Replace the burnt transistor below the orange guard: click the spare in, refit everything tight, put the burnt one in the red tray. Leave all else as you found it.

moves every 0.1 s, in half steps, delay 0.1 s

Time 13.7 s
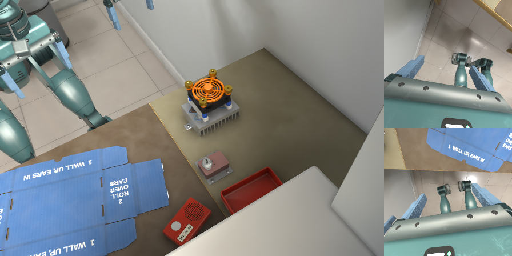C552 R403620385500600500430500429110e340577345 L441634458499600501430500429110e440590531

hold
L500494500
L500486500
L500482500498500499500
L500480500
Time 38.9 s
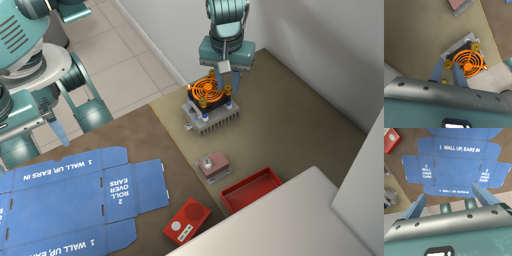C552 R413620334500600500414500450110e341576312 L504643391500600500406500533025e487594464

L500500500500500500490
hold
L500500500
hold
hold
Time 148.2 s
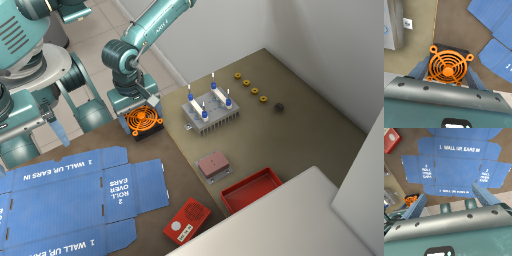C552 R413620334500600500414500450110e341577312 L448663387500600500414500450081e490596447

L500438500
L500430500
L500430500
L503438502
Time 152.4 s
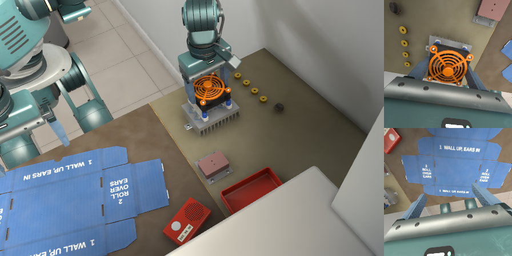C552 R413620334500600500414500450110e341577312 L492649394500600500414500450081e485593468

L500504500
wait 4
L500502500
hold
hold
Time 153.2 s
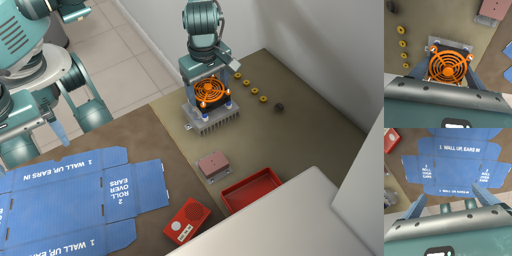C552 R413620334500600500414500450110e341577312 L492650394500600500414500450081e485593468

L500502500500500500514
hold
hold
hold
L500494500
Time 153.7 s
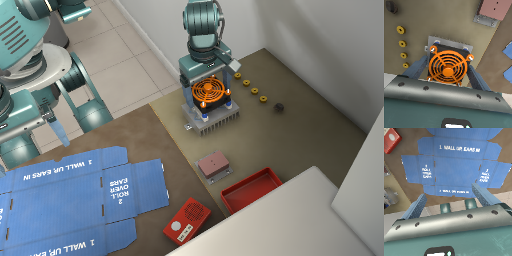C552 R413620334500600500414500450110e341577312 L492651394500600500414500450095e485593468

L500482500
L500466500
L499450502
L502448508500494500500
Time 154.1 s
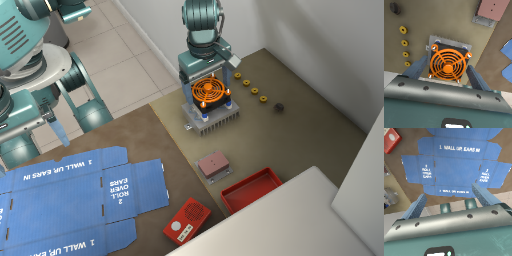C552 R413620334500600500414500450110e341577312 L492647394500600500414500450095e485593469

L511458521500486500500
L525474540500482500460
L541488564500480500460
L549498578500478500460
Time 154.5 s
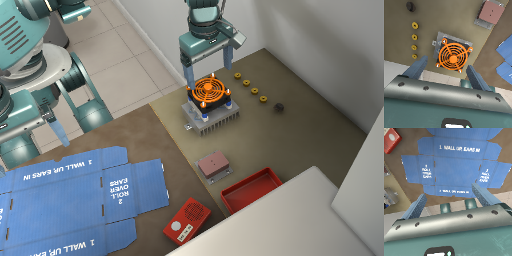C552 R413620334500600500414500450110e341577312 L493638397500600500417500444095e484592472

Re500498500 L552500585500478500460e466514557
L550508584500480500460
L547522577500480500463
L539544563502480501500
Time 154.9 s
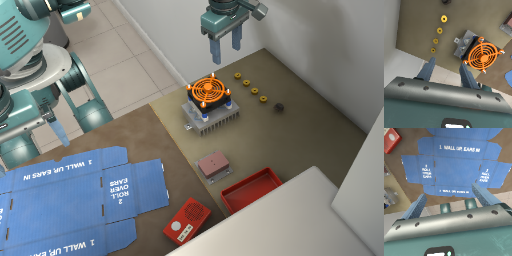C552 R413620334500600500414500450110e341577312 L504637415500600499427500431059e476594485

L526566542502480501500
L514580523501480498500
L507580509501480498500
L502566501500478500500e499508497
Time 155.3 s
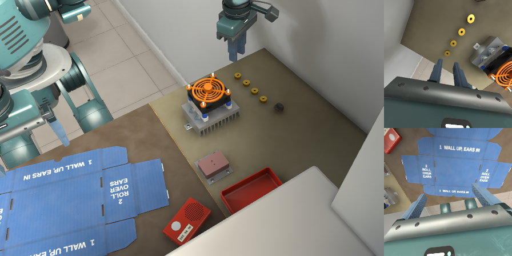C552 R413620334500600500414500450110e341577312 L511649427499600500439500421027e472595491

L501544498498478499500e501508498
L499522497498484499500
L498508499
hold
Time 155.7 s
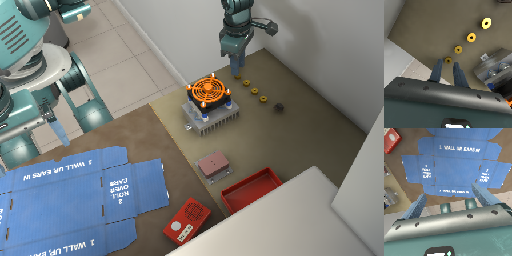C552 R413620334500600500414500450110e341577312 L512662427500600500453500412027e472596490

L500500500500500500500
hold
L500506500
L500518500
L500524500
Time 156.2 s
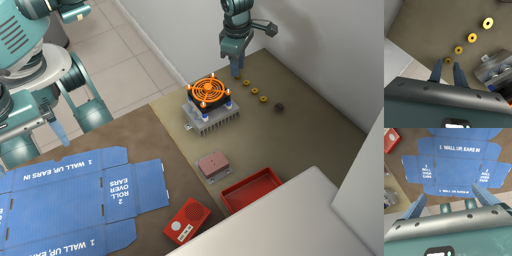C552 R413620334500600500414500450110e341577312 L511663427500600500454500411027e473595490

L498524499
L498518499
hold
hold
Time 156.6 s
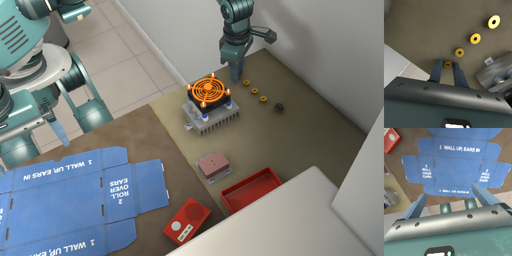C552 R413620334500600500414500450110e341577312 L511668427500600500454500411027e473595489

L500500500500500500489
hold
hold
hold
hold
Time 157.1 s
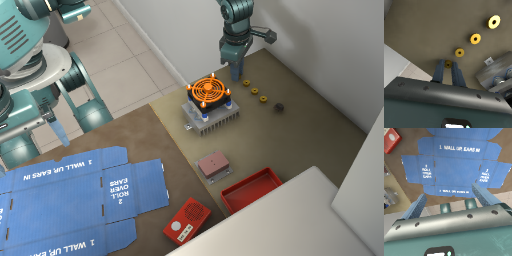C552 R413620334500600500414500450110e341577312 L511668427500600500454500411019e473595489

hold
L500488500
L500472500500502500500
L500448500500508500500
L500426500500514500500
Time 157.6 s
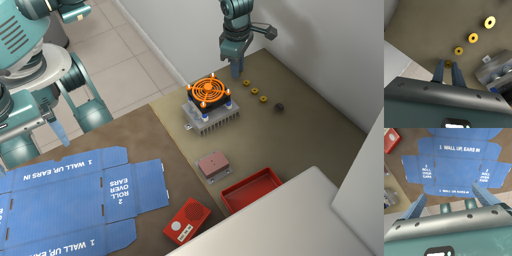C552 R413620334500600500414500450110e341577312 L511663427500600500452500412019e473595490

L497412498500518500500
L490408494502518501500
L474420477502518501500
L457440458500520500500
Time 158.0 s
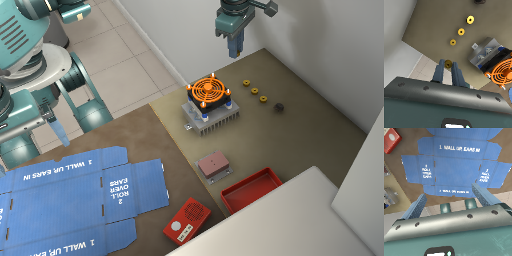C552 R413620335500600500414500450110e341577312 L510644426500600500441500419019e472595491

L441466443500520500500
L431488433500518500500
L426498430500518500500
L426500430499520502500
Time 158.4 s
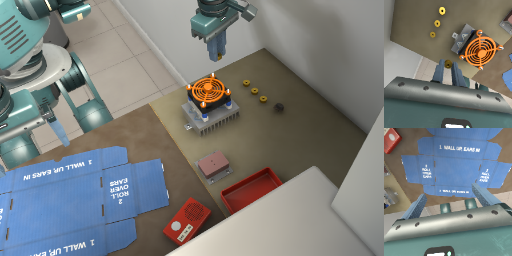C552 R413620334500600500414500450110e341577312 L496637412501600500430501429019e476594485

L433500436499520502500
L442500444500518500500
L456500460500518500500
L475500476499518502500
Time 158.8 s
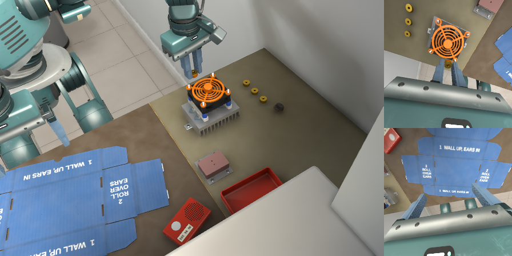C552 R413620334500600500414500450110e341577312 L482637399501600500420501440019e483592475

L488500488499512502500
hold
hold
hold
L502506501
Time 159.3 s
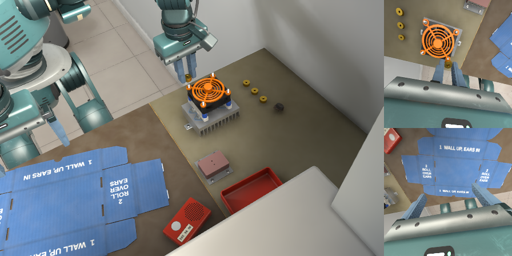C552 R413620334500600500414500450110e341577312 L480637397500600500416500446019e484592471

L502514501
L500518500
L500518500
L500518500
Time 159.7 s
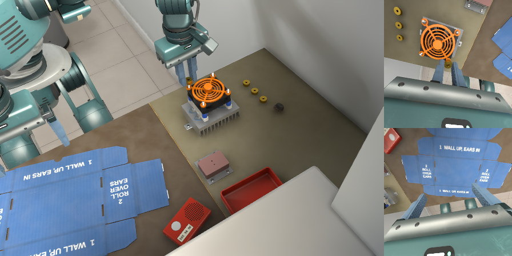C552 R413620334500600500414500450110e341577312 L480640397500600500416500446019e484592472

L500516500500508500500
L500508500500546500500
L500504500501586498500
L500504500501602498500
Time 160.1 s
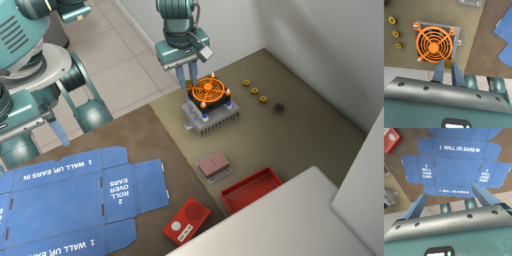C552 R413620334500600500414500450110e341577312 L480643397500600500406500467019e484592472

L500504500501600498500
L500504500500562500500
L500504500500522500500
hold
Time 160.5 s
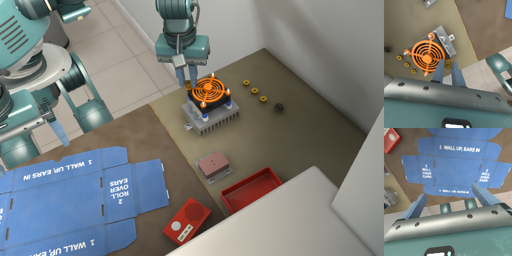C552 R413620335500600500414500450110e341577312 L480643397500600500403500524018e484592472

hold
L499502502502500501507
L497502501
L496500500
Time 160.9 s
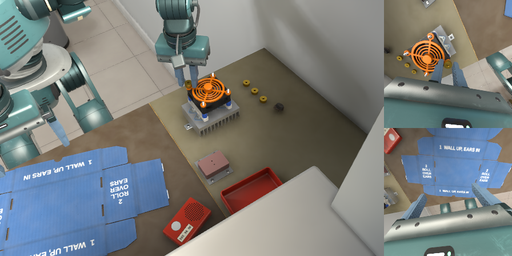C552 R413620334500600500414500450110e341577312 L480643397500600500403500525026e484592472

L494498499
L493498491
L491500483
L490500482
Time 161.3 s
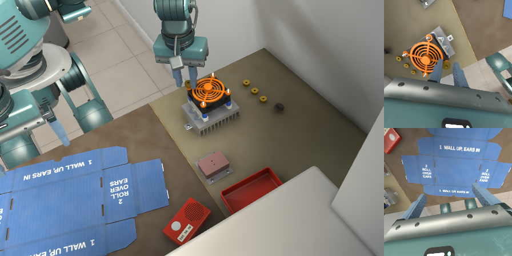C552 R413620335500600500414500450110e341577312 L479643396500600500403500524026e484592471

L487500487
L481500493
L475500499
L473500507
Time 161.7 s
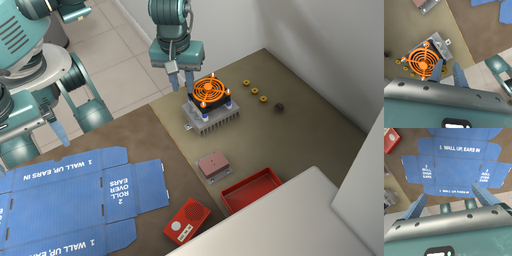C552 R413620334500600500414500450110e341577312 L476643393500600500403500525026e486592468

L478500513500498500500
L487500513
L493500519
L504500533
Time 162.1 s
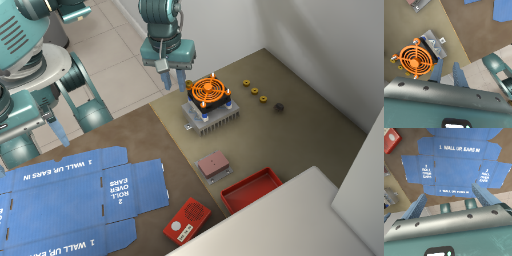C552 R413620334500600500414500450110e341577312 L472643395500600500403500525025e485592469

L512500542
L515500533
L516500519
L521500508
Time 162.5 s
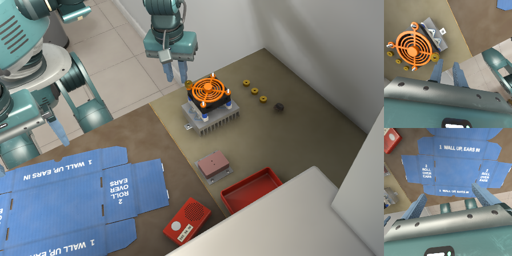C552 R413620335500600500414500450110e341577312 L473643402500600500403500525025e482592476

L523500500
L525500494
L520500491
L513500487
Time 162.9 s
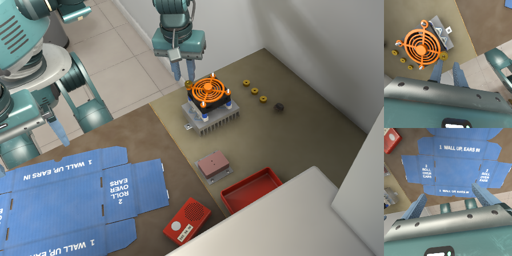C552 R413620335500600500414500450110e341577312 L478643403500600500403500524025e481592477

L507500481
L496500467
L487500460
L486500468
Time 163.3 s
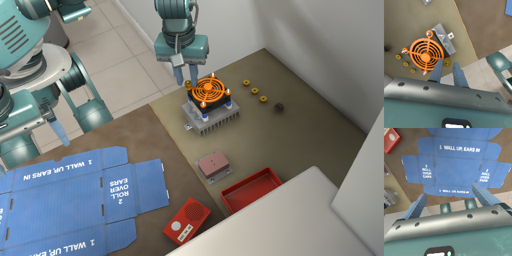C552 R413620334500600500414500450110e341577312 L479643397501600500403500524026e484592473

L485500482
L481500493
L474500501
L471500506
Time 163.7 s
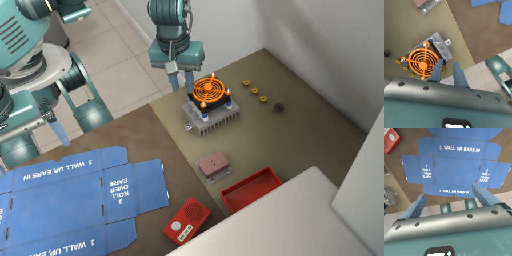C552 R413620334500600500414500450110e341577312 L476643393501600500403501524026e486593468

L475500511
L483500513
L490500520
L502500532
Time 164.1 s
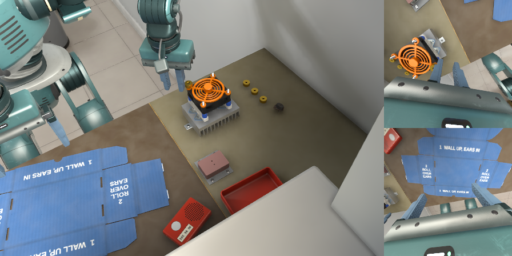C552 R413620334500600500414500450110e341577312 L471643396500600500403500524025e485592469

L509500540
L513500533
L515500521
L521500508
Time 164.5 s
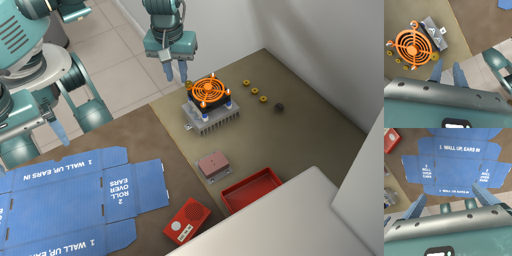C552 R413620335500600500414500450110e341577312 L473643402500600500403500524025e482592477

L525500501
L526502495
L522502490
L515500483
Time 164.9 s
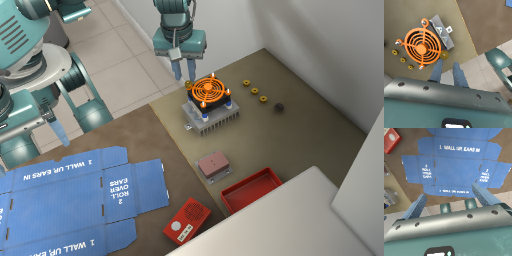C552 R413620334500600500414500450110e341577312 L478643403500600500403500524025e481592478

L508500479
L502500478
L498500480
L498500487
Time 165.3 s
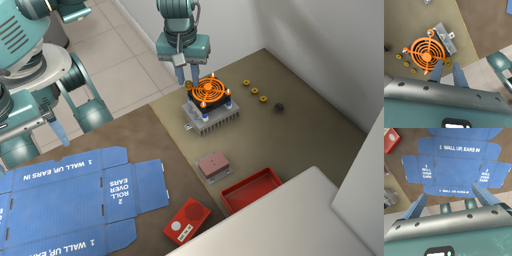C552 R413620334500600500414500450110e341577312 L480643398500600500403500524025e483592473

hold
hold
hold
L500486500
L502474501500496500500
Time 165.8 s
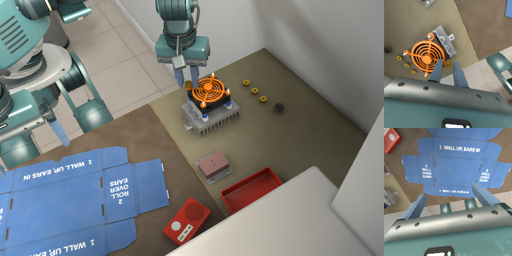C552 R413620334500600500414500450110e341577312 L480643397500600500403500524025e484593472

L517472506500468500500
L537476513500440500500
L564486522499426502500
L587496529499424502500
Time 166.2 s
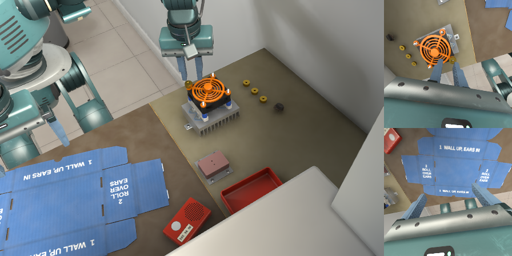C552 R413620334500600500414500450110e341577312 L484638399500600500400500500025e483592473

L600500532500422500500
L602500533500422500500
L600508532500424500500
L595520532500424500500
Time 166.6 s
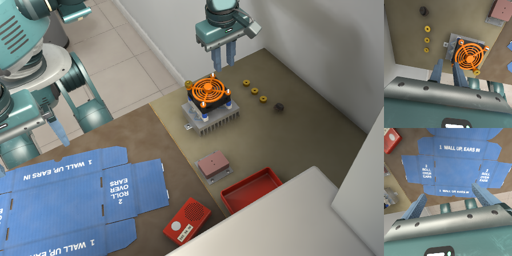C552 R413620334500600500414500450110e341577312 L505637405499600500417499444025e482592476

L573548523500424500500
L547574514501424498500
L525586506501424498500
L509586501500422500500
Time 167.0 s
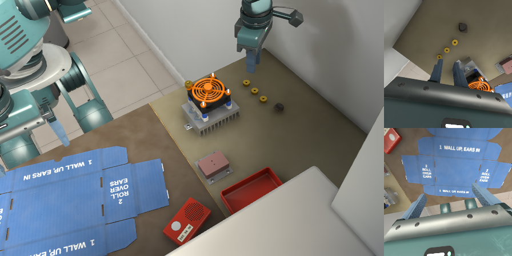C552 R413620334500600500414500450110e341577312 L521647411499600500463500407025e483593475

L500564500500422500500
L500538500498430499500
L500518500498458499500
L500506500500484500500
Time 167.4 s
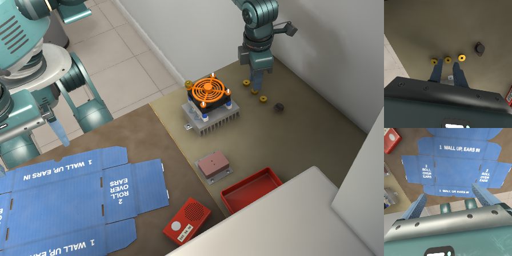C552 R413620334500600500414500450110e341577312 L522661411500600500520500402025e483594474

hold
hold
hold
hold
L498512499
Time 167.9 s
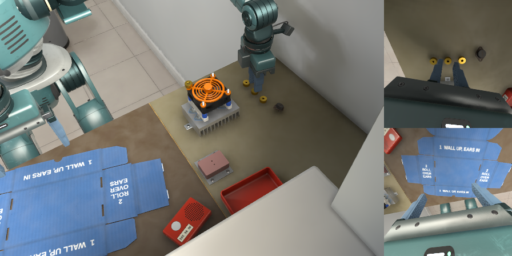C552 R413620334500600500414500450110e341577312 L522662411500600500527500404025e483594474

L497524501
L498526499
L500522500
L500514500
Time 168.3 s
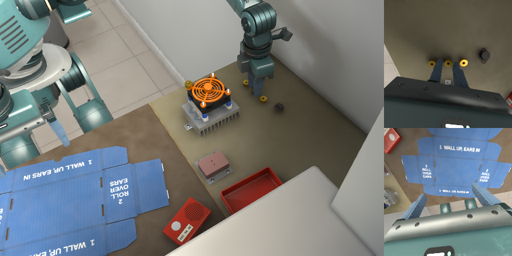C552 R413620334500600500414500450110e341577312 L522667411500600500527500404025e483594473

hold
hold
L500500500500500500490
hold
hold
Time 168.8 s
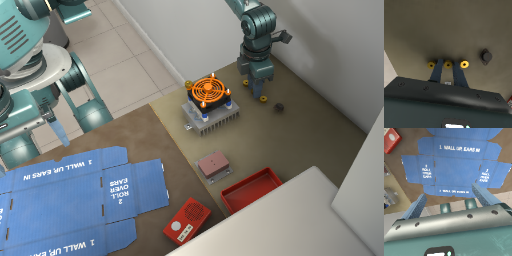C552 R413620334500600500414500450110e341577312 L522668411500600500526500404021e484595473

hold
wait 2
L500488500
L500474500500498500500
L500454500500482500500
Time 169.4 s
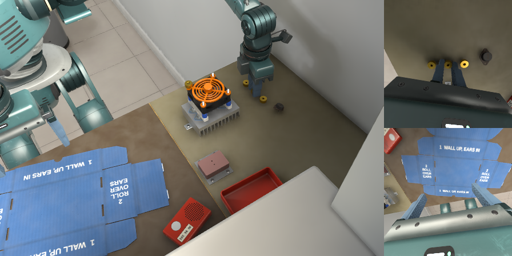C552 R413620334500600500414500450110e341577312 L522667411500600500526500404019e483595473

L500434500500464500500
L498418499500454500500
L493410496500452500500
L483418482500452500500
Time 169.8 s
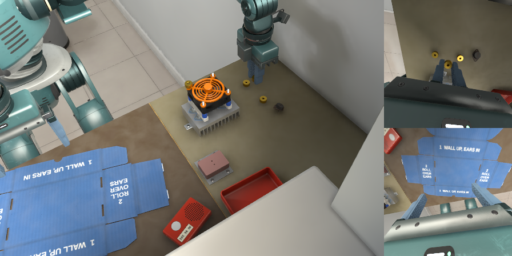C552 R413620334500600500414500450110e341577312 L522653411500600500548500412019e483593475

L468432467500450500500
L454458449501450503500
L444480438501450503500
L444494438500450500500
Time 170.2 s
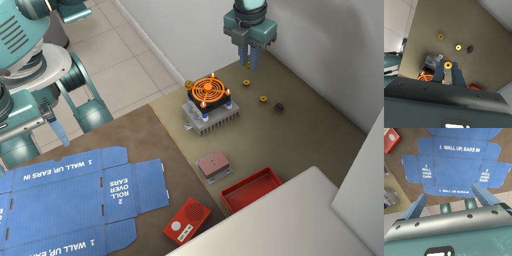C552 R413620334500600500414500450110e341577312 L517639406501600500574499433019e484593471

L450498444500448500500
L465500461499450502500
L479500476499454502500
L490500489500470500500
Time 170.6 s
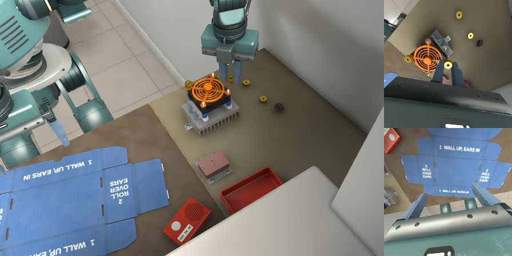C552 R413620334500600500414500450110e341577312 L505637392500600501595500470019e487594464

hold
hold
hold
L500508500
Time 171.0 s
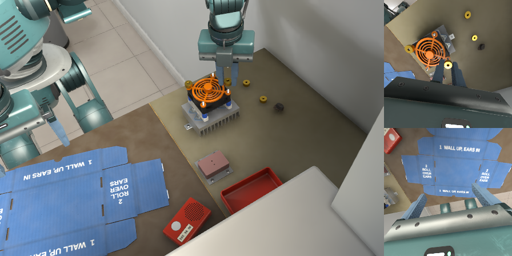C552 R413620334500600500414500450110e341577312 L504637391500600501598500483019e487594463

L501514503
L501518503
L500518500497500501500
L501516498
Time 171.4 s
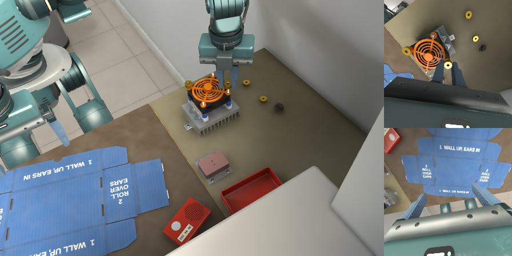C552 R413620334500600500414500450110e341577312 L504640391500600501598500483019e487595463

L500514500500508500500
L500510500501546498500
L500504500501586498500e502496501
L499502502500604500500
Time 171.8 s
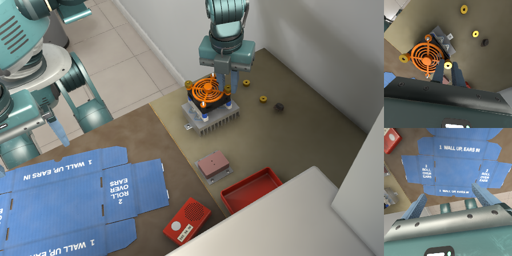C552 R413620334500600500414500450110e341577312 L504643391500600500591499459019e487595464

L499502502500598500500
L500502500500562500500
hold
hold
